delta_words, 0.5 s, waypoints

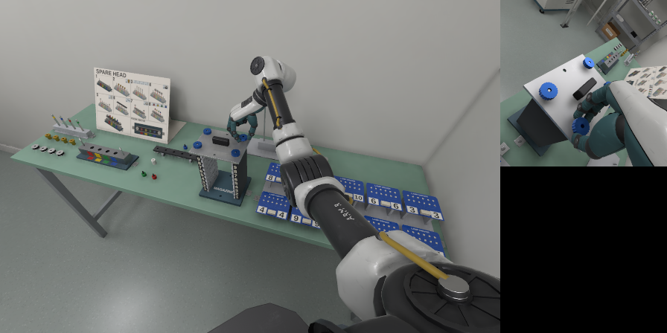R -22 469 598, 0 100 0, -100 0 -1, 20, tips 14 28 124, 25 61 126, 6 64 125, -10 43 56, -22 42 51. Base. Head -28 45. Camera 713, 0 71 70, 100 0 0

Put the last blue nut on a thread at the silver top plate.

R away 2 cw 47 close 14t502516495i498489496m500494498r500500500l500500500 B500500500
